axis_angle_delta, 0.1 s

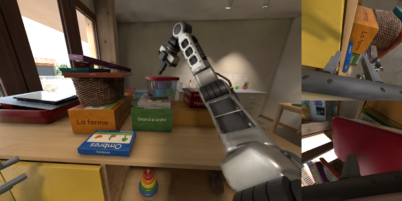R 512 -487 293, 63 -5 -78, -78 7 -63, 0. L 543 81 15, 31 -95 0, 0 0 100, 53. Camera 110 -62 293, 72 -64 -27, -66 -75 0

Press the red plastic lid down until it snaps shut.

right position: 0.1 -0.2 -0.1; rotation: -0.61 -0.20 -0.76 0.5
left position: 0.0 0.0 0.0
